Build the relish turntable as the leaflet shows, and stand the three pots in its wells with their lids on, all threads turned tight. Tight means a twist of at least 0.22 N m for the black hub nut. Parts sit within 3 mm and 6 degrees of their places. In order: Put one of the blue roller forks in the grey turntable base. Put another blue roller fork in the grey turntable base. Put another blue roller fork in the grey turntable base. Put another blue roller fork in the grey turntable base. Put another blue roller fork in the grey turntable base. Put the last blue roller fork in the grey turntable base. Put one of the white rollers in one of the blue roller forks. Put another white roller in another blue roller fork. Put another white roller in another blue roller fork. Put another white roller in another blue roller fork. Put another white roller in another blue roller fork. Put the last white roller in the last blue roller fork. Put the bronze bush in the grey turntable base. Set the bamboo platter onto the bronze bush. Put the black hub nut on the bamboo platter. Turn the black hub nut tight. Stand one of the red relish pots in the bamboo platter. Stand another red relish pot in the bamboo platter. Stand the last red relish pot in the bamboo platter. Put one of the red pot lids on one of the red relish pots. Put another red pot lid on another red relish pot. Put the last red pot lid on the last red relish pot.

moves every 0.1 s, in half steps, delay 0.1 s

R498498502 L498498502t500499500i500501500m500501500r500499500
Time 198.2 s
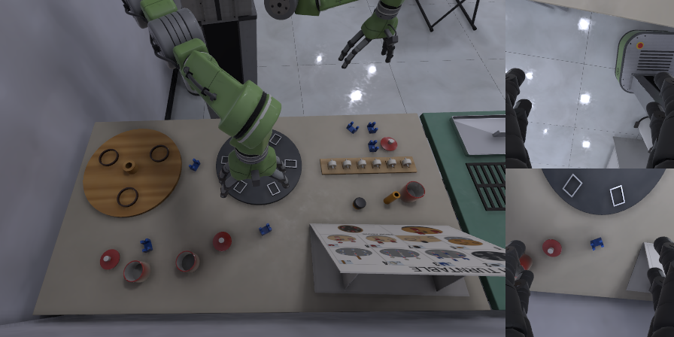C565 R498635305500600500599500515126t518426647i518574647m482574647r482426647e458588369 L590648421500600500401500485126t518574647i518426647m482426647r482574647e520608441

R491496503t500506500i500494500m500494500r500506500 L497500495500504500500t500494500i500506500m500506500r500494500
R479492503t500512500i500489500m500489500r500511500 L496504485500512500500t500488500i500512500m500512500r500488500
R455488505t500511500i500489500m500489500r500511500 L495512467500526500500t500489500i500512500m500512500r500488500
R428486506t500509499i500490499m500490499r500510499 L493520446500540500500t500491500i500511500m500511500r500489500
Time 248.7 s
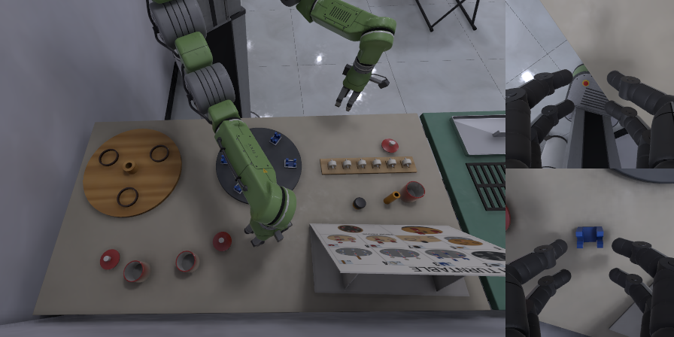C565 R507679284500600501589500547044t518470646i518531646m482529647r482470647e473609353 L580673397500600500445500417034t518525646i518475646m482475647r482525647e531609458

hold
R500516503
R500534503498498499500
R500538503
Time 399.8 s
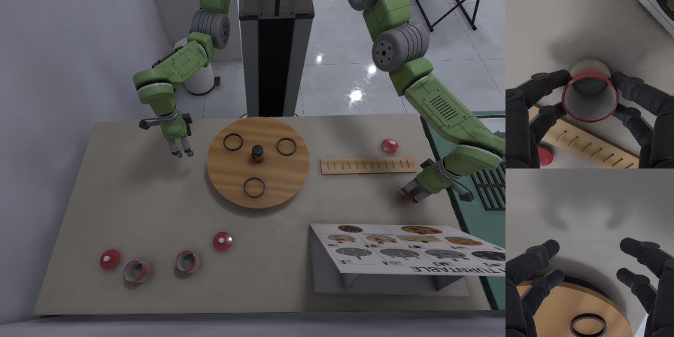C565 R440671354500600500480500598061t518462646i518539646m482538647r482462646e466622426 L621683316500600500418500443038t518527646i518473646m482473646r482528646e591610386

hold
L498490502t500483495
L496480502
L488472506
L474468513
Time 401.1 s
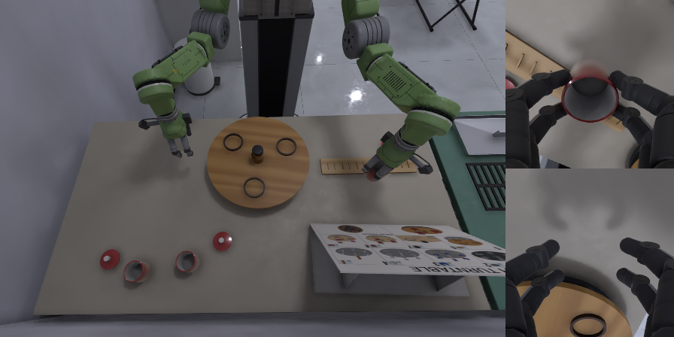C565 R440671354500600500480500598061t518462646i518539646m482538647r482462646e465622426 L585668331501600499418500443038t519527646i518473646m482474646r482527646e572618409

L379486552
L379488552
L379490552
L379492552
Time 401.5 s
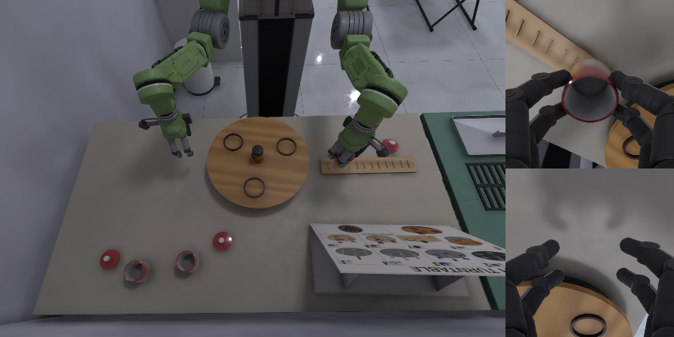C565 R440671354500600500480500598061t518462646i518539646m482538647r482462646e465622426 L560665342501600500418500443038t519527646i518473646m482474646r482527646e566619418

L379494552
L383496552
L395498546
L411498538
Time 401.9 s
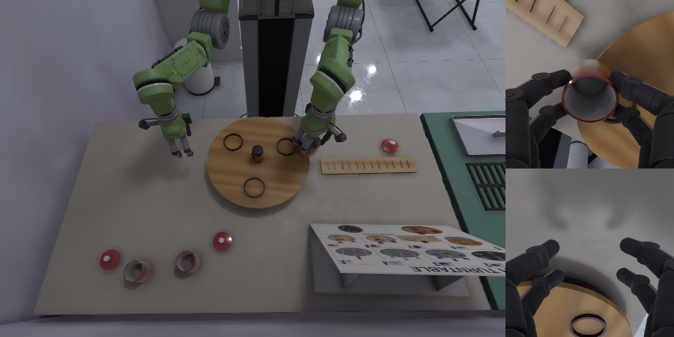C565 R440671354500600500480500598061t518462646i518539646m482538647r482462646e465622426 L536664352501600500418500443038t519527646i518473646m482474646r482527646e562620422

L435498529
L462500519
L484500510
hold
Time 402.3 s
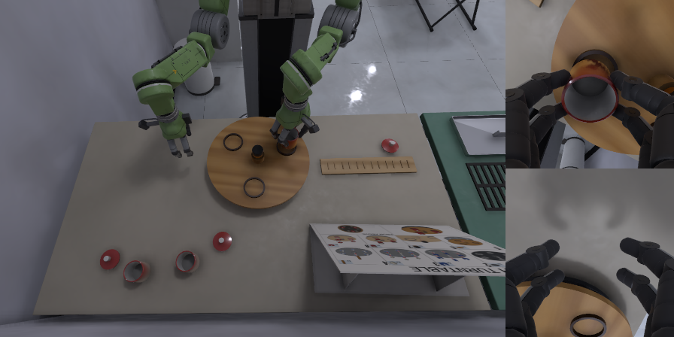C565 R440671354500600500480500598061t518462646i518539646m482538647r482462646e465622426 L524664357500600500418500443038t519527646i518473646m482474646r482527646e560620423

hold
hold
hold
hold
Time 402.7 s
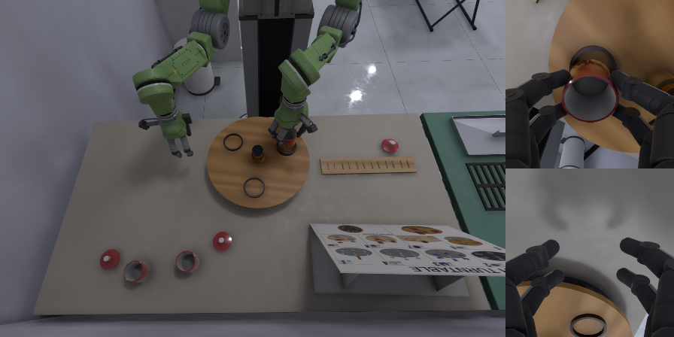C565 R440671354500600500480500598061t518462646i518539646m482538647r482462646e465622426 L524664357500600500418500443038t519527646i518473646m482474646r482527646e560620423

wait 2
L504502498
L504508494
L502516494498500500500
L500520494
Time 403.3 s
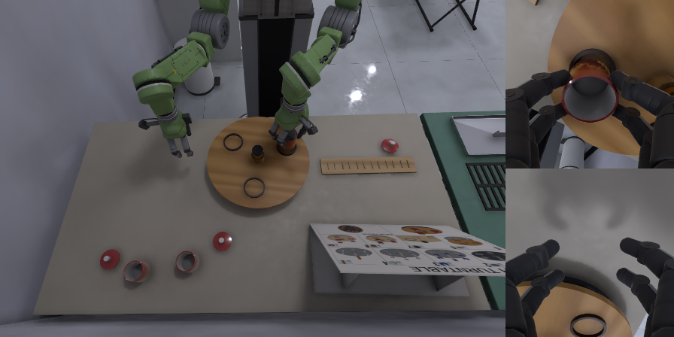C565 R440671354500600500480500598061t518462646i518539646m482538647r482462646e465622426 L524666356500600500418500443038t519527646i518473646m482474646r482527646e560621422

L500516496
L502510500
L502508502
L502508502
